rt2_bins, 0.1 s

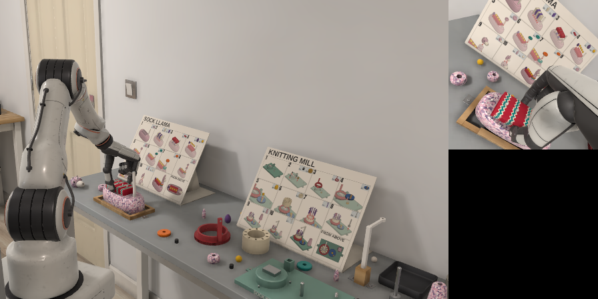R 727 252 905, 0 1 -100, 93 -36 0, 32, tips 21 28 176, 21 99 177, 9 64 89, -15 61 80, -31 59 72. Base. Camera -669 -732 1552, 89 36 -29, 39 -92 3

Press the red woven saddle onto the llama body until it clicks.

0 128 128 128 128 128 129 223 128 128 128 128 128 128 128 128 128 128 128 128 128 128 128 128 128 128
